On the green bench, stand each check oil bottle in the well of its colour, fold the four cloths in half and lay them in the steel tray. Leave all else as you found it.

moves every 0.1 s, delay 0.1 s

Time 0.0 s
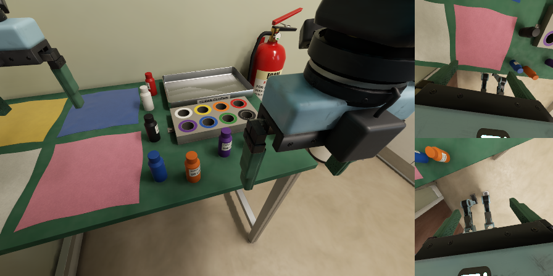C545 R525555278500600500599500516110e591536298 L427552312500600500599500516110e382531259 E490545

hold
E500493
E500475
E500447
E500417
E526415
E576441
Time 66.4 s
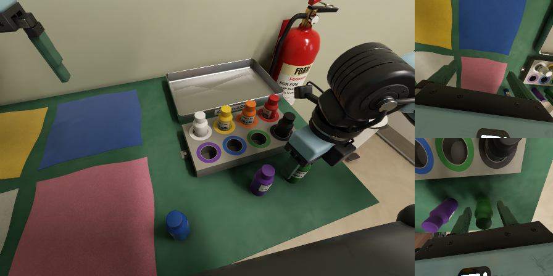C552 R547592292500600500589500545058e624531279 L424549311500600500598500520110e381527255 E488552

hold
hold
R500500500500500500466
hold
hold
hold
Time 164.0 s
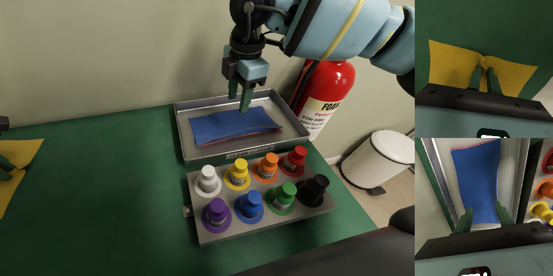C550 R517580337500600500536500407050e587536305 L378603300500600500518500402015e362549225 E486550

hold
hold
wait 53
L500502501
L501501501
L502499501500500500495
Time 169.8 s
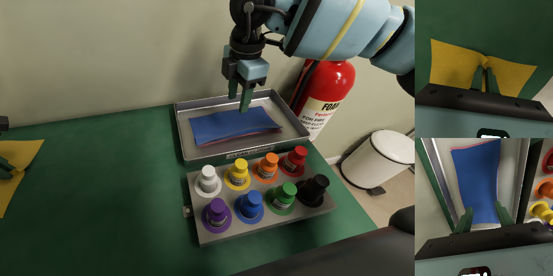C550 R517580337500600500536500407050e587536305 L379603300500600500518500402008e362549225 E486550

L504497501
L513497503
L523498505
L528499506
L529500507500499500500e506498515
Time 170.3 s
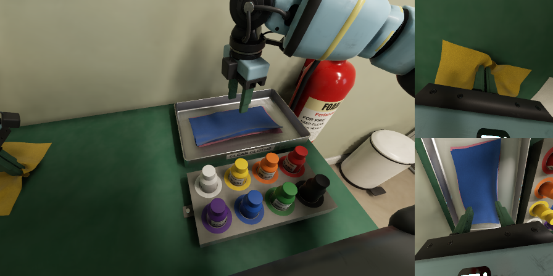C550 R517580337500600500536500407050e587536305 L389602302500600500519500402002e363550228 E486550

L530500507
L530500507
L529500507
L529500506
L529500506
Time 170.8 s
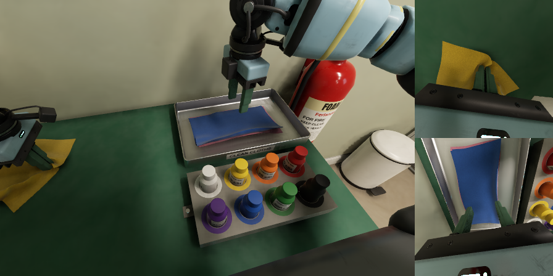C550 R517580337500600500536500407050e587536305 L405602306500600500519500402002e367550236 E486550

L529500507
L529500507e511498518
L529500506500499500500
L530500506
L530500506
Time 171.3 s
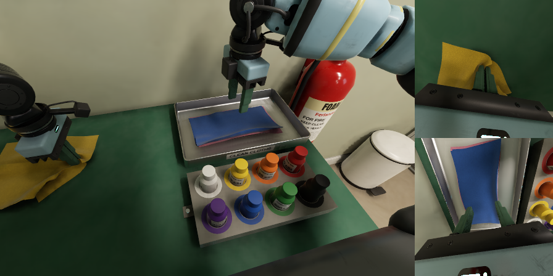C550 R517580337500600500536500407050e587536305 L419602309500600500520500402002e374550246 E486550

L529500507
L529500507
L529500507
L529500507e516499517
L529500507500499500500e517498517
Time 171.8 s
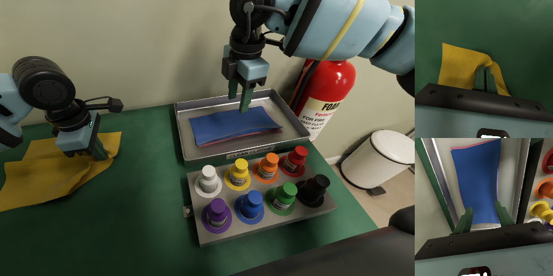C550 R517580337500600500536500407050e587536305 L435602312500600500520500402002e382551256 E486550

L529500506e517499516
L526500505
L520500505
L512500503
L506501501
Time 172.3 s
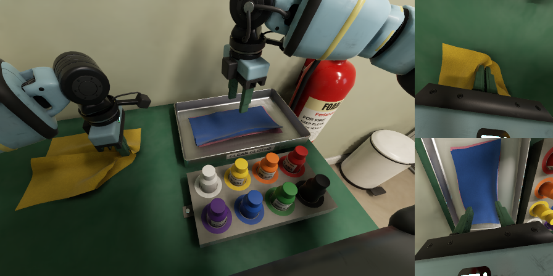C550 R517580337500600500536500407050e587536305 L447601314500600500521500402002e390550262 E486550

hold
hold
hold
L500500500500500500516
hold
hold
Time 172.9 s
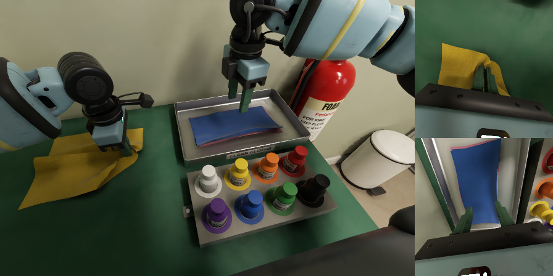C550 R517580337500600500536500407050e587536305 L447602315500600500521500402018e390550263 E486550

hold
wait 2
L500497500
L500494500
L500490500
L500488500500500500503
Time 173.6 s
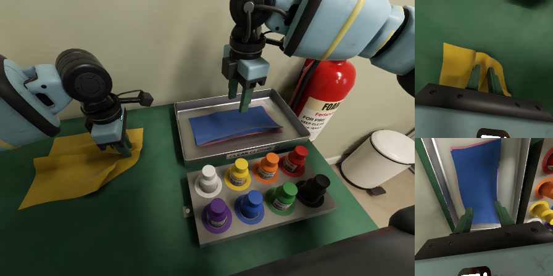C550 R517580337500600500536500407050e587536305 L447599315500600500521500402018e390549263 E486550

L500486500
L499484500
L498483500
L494483499500500500508
L487480497
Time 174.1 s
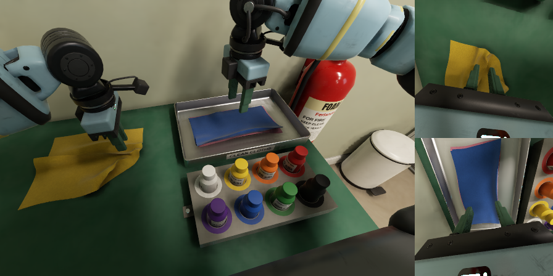C550 R517580337500600500536500407050e587536305 L446591314500600500521500402029e389546262 E486550

L480477495500500500506e487486489
L475478493
L473480493500500500503
L469485492
L464489491500499500503
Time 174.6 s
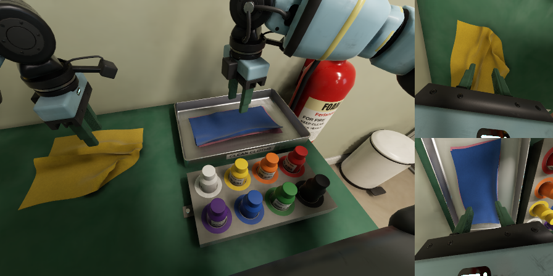C550 R517580337500600500536500407050e587536305 L433580311500600500521500402038e381541255 E486550

L461493490
L461496490
L463497491e483499478
L467497492500499500503e486496480
L475498494
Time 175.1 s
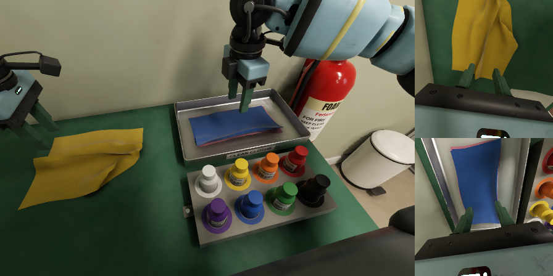C550 R517580336500600500536500407050e587536305 L412577306500600500522500403044e371540243 E486550

L482498496
L489499497
L494499499
L498500499
L499500500
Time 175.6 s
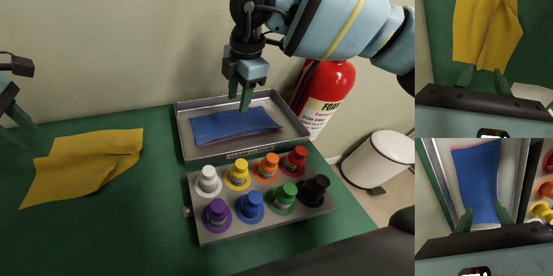C550 R517580337500600500536500407050e587536305 L407577305500600500523500403044e369540239 E486550

hold
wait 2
E508499
E531497
E561495
E583493
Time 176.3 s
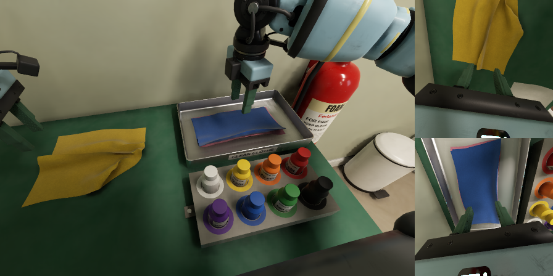C550 R524580335500600500530500404050e592536298 L412577311500600500516500401044e370540248 E490550

E584493
E562495
hold
hold
hold
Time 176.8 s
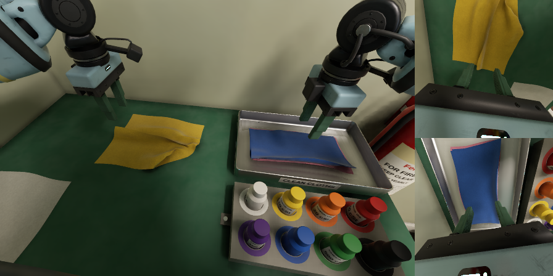C548 R559581319500600500496500400050e611536262 L446578335500600500482500402044e385541289 E510548

hold
hold
hold
R492500501 L500502500
R483501502500501500497 L499503500
R473501502500502500500 L498505501
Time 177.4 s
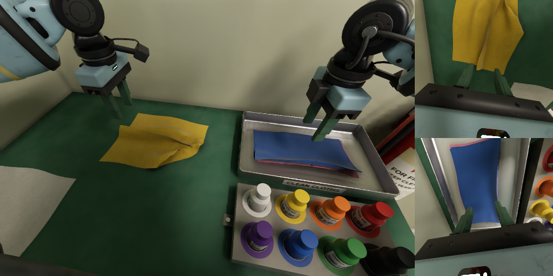C548 R557581319500600500494500400047e609536263 L446578335500600500481500402044e385541290 E510548

R466501503500502500500 L498507502500500500497
R460501504500502500500 L499508502
R455502504500502500496 L499509502
R454502504500502500500 L498509502
R454502504500502500500 L498509501
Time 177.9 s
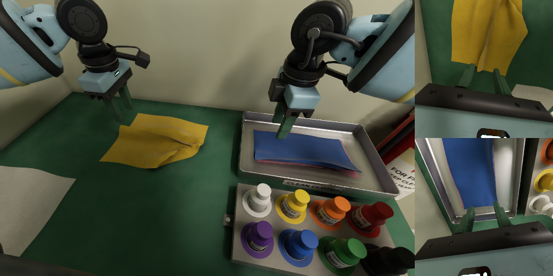C548 R535582321500600499490499400043e595536273 L446582336500600500481500402041e385543290 E510548

R454502504501502500500 L499509501
R454503504501503500496 L499509502
R455506504500503500500 L499508502
R455508505500502500497 L499508501
R456511506500502500500 L499508501
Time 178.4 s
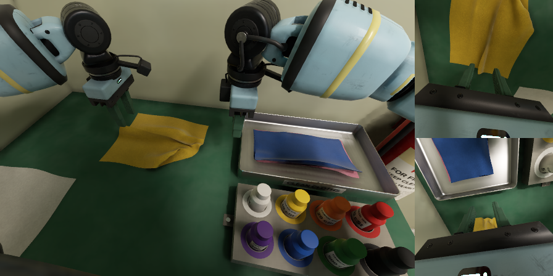C548 R508585324501600500485500401036e574537280 L445588337500600500481500402041e385545290 E510548

R457513506500502501500 L499508501
R461514506501502501500 L499507501
R465512506501502500497 L499506501
R472509504 L499505501
R480507503500501500500 L500504500
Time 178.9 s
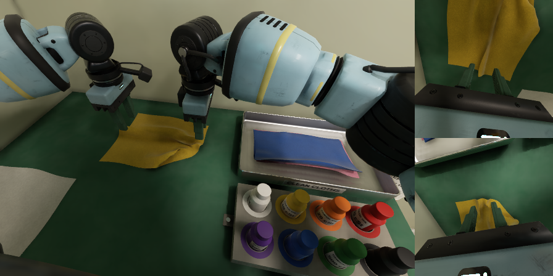C548 R490591327500600500482500402033e554540282 L445591337500600500481500402041e384547289 E510548

R489504502 L500502500
R494502501
hold
hold
R500500500
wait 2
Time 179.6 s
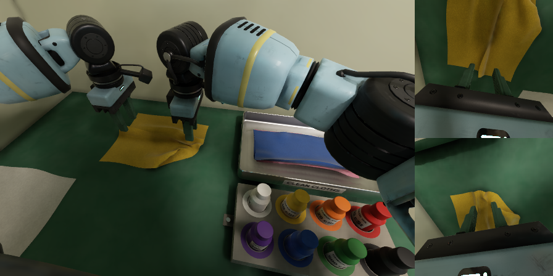C548 R487592327500600500482500402033e550541282 L445591337500600500481500402041e384547289 E510548

R499508499500502500500 L500506500500502500500
R498515497500504500500 L500511500500504500500
R498520496500505500500 L500514501500504500500
R499521497500505500500 L500514501500504500500
R499518498 L500512500
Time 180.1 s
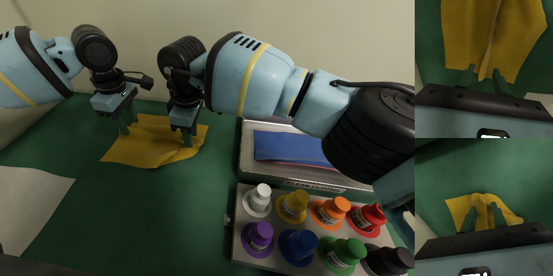C548 R486600326500600500475500403033e550545282 L445597338500600500476500403041e384549289 E510548

R500513499 L500510500500501500500
R500509500 L500506500
R500506500 L500504500
R500505500
R500504500 L500502500
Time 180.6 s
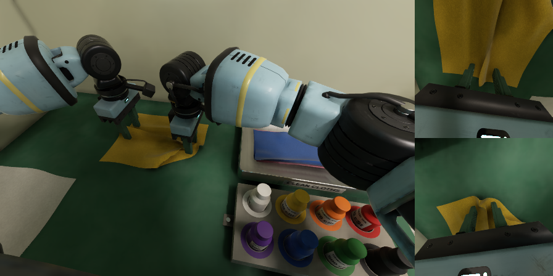C548 R486604326500600500475500403033e550547282 L445600338500600500475500403041e384551289 E510548

R500505500
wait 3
R500501500
R500497499500500500497
R500493499
R500489498
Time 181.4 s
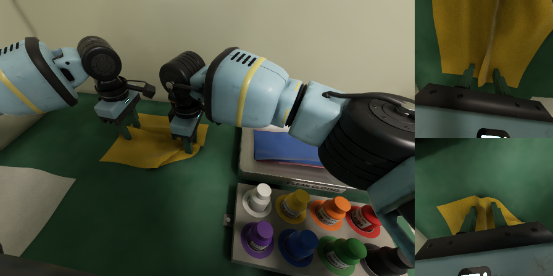C548 R486603325500600500475500403030e551546282 L445600338500600500475500403041e384551289 E510548

R499491496499501500500
R499495493499502500500
R500500492500502500500
R500504494500502500500e505498500
R500508497 Le501496501
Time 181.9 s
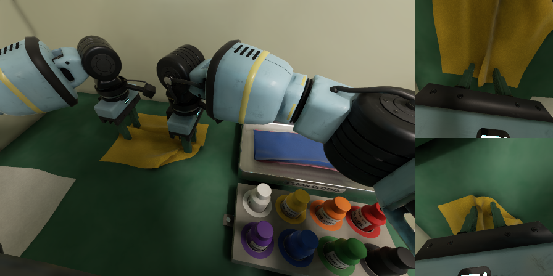C548 R486601322500600500472500404030e552545282 L445600338500600500475500403041e384551289 E510548

R500508499500501500500
R500507500
R500506500
R500505500
R500504500
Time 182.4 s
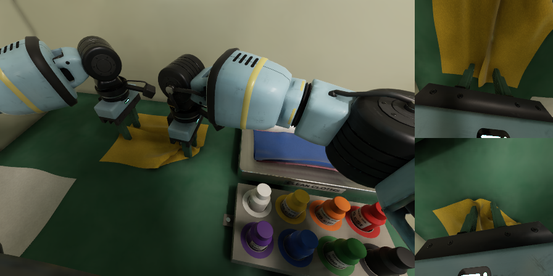C548 R486604322500600500471500404030e552546282 L445600338500600500475500403041e384550289 E510548

R500504500500500500497
R500504500500500500490
hold
R500504500499500500508
hold
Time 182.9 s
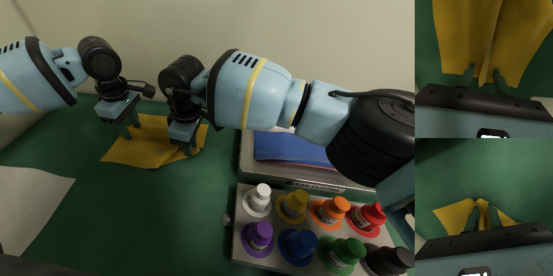C548 R486604322500600500471500404021e552546282 L445600338500600500475500403041e384550289 E510548

hold
hold
R501504501500500500494 L500500501500500500491
hold
hold
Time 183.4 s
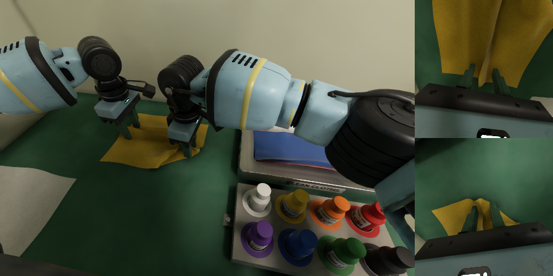C548 R486604322500600500471500404023e552546282 L445600338500600500475500403032e384550289 E510548

hold
R501504500500500500493 L500500500500500500491
hold
R500504500499500500493 L500501500500500500491
hold
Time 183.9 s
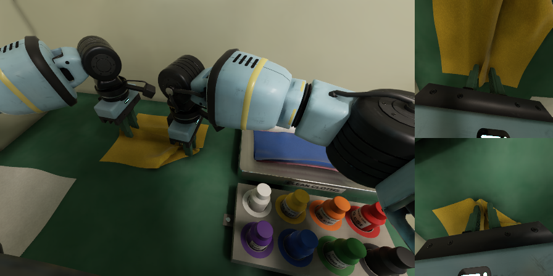C548 R486604322500600500471500404010e552546282 L445600338500600500475500403014e384550289 E510548

R500504500500500500495 L500500500499500500493
R500504500500500500495 L500500500499500500493
L500500501500500500495
hold
hold
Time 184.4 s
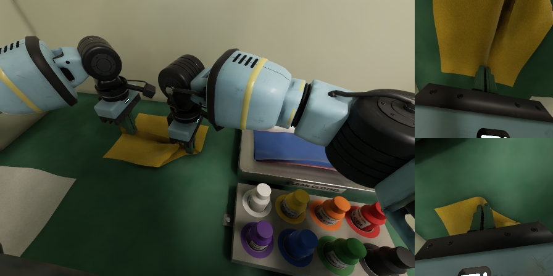C548 R486604322500600500471500404003e552546282 L445600338500600500475500403002e384550289 E510548

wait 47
R500502499 L500499500500501500500
R500499499 L500498500
R500495499500501500500 L500496500500502500500
R500491500500502500500 L500494500500503500500
R501488500500503500500 L500492500500504500500
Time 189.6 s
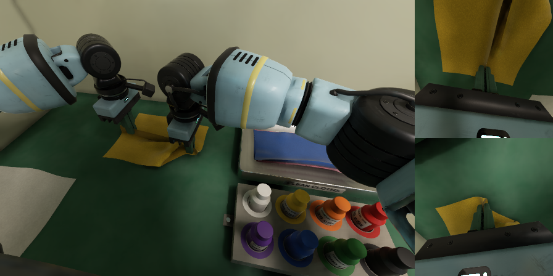C548 R486601322500600500469500405003e553545282 L445598338500600500471500404002e384549289 E510548

R500487500 L500492500500504500500
R500487500500502500500 L500493500500503500500
R500486501500503500500 L500492500500503500500
R500484501 L500488500
R500482501 L500484500500501500500
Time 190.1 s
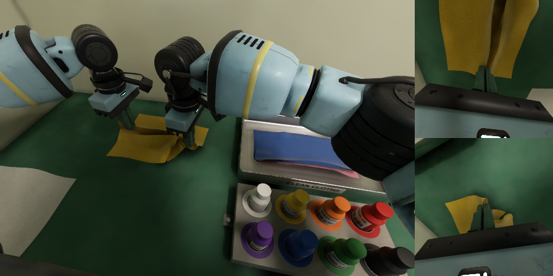C548 R486594322500600500465500406003e553541282 L445593338500600500466500406002e384548289 E510548

R500479501500499500500 L500480500
R500477501500498500500 L500478500500499500500
R501476502500498500500 L500476499
R501476502 L500477499500498500500
R501477502500498500500 L500477500
